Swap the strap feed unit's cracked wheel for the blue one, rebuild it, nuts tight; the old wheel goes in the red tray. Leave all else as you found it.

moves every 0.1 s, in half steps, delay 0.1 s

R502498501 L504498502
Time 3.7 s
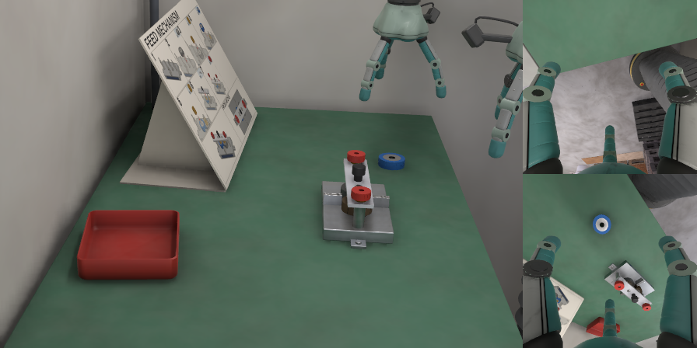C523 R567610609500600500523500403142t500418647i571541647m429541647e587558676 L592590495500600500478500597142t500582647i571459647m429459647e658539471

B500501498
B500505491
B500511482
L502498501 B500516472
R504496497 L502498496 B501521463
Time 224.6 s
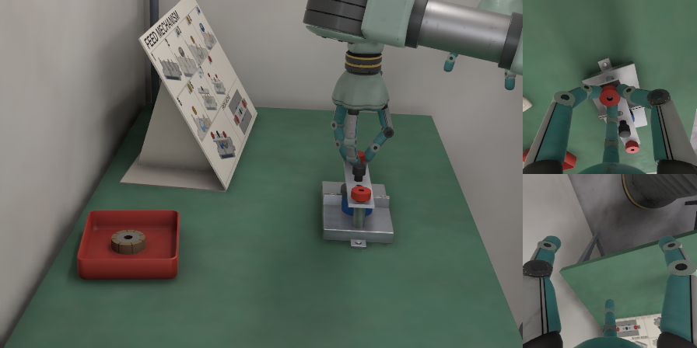C523 R618610639500600500423500436142t500418647i571541647m429541647e687557650 L548634582501600500599499511022t500519645i515488645m482494645e533556515

hold
L503498499
hold
hold
L503496499t499482491i479520484m525509485
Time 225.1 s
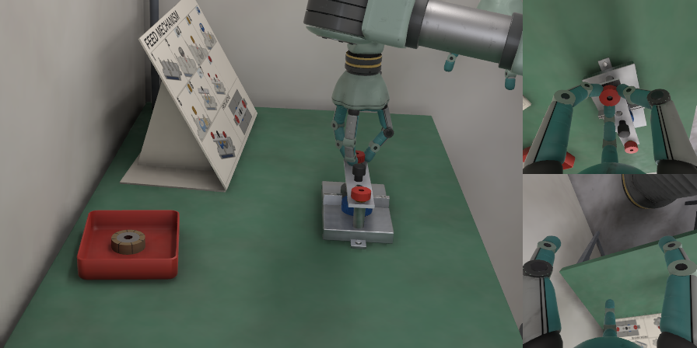C523 R618610639500600500423500436142t500418647i571541647m429541647e687557650 L548634582501600500599499515022t500519645i517490646m485490645e533556515

L503494499t500497499i496504499m505501499
Lt500501500i501499500m499500500
Lt500502500i502499500m499498500
Lt500503499i503499499m499498499
Lt500506500i506498500m495496500
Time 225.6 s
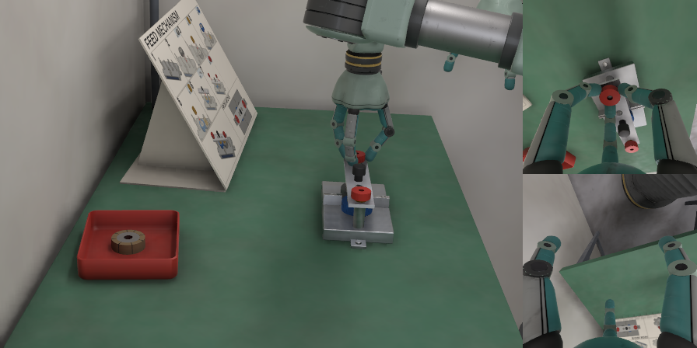C523 R618610639500600500423500436142t500418647i571541647m429541647e687557650 L548633582501600500599499514028t500523646i519488646m481489646e533556515

Lt500507500i507497500m493495500
Lt500505501m494497501
L501496498
L501486498
L501470498
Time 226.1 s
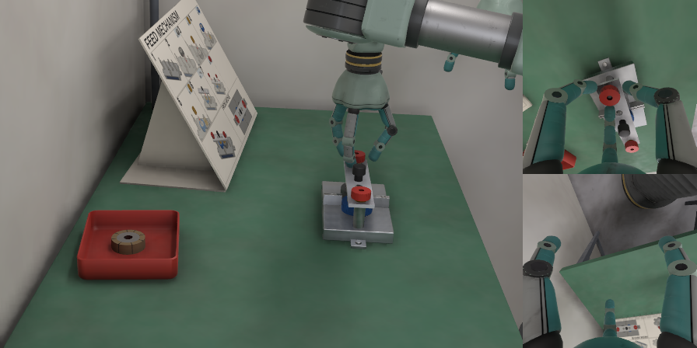C523 R618610639500600500423500436142t500418647i571541647m429541647e687557650 L548633582501600500599499514043t500529646i526485646m475485646e533556515

L502448496
L502428492t500504500i503498500m496498500
L496408476t500508500i507496500m493496500
L490392456m493496500
L483392428
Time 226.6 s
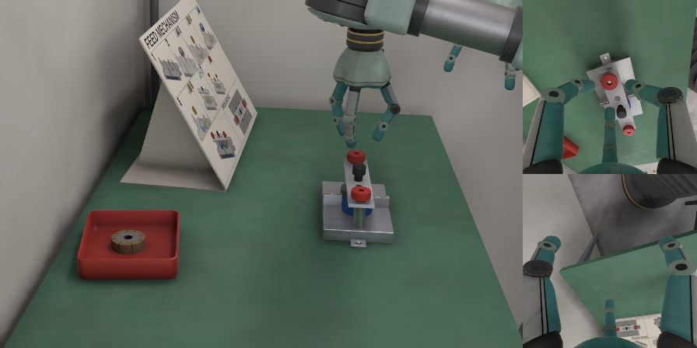C523 R618611639500600500423500436142t500418647i571541647m429541647e687557650 L548619579501600500599499514056t500536646i531482646m469482647e534548511

L477402408t500502500
L478424406
L479442417
L488464446
L494480471
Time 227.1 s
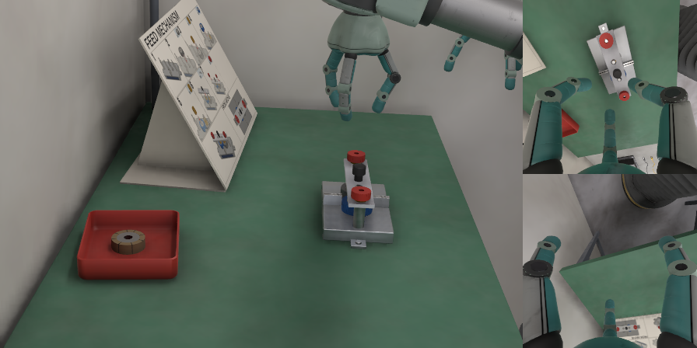C523 R618610639500600500423500436142t500418647i571541647m429541647e687557650 L543605563501600500599499514060t500538646i532481646m467481647e534541493

hold
hold
hold
hold
hold
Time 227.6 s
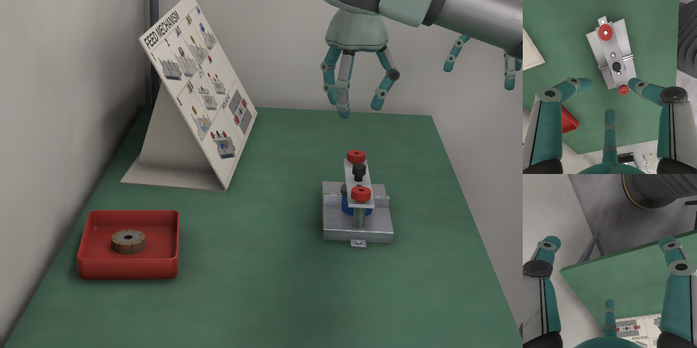C523 R618611639500600500423500436142t500418647i571541647m429541647e687557651 L543604562501600500599499514060t500538646i533481646m467481647e534541492

hold
hold
hold
hold
hold
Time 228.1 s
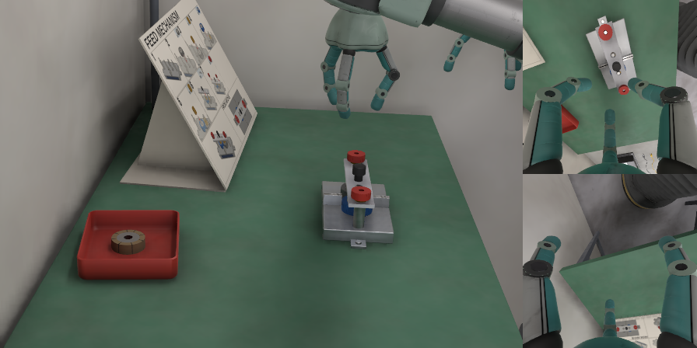C523 R618610639500600500423500436142t500418647i571541647m429541647e687557651 L543604562501600500599499514060t500538646i533481646m467481647e534541492

done
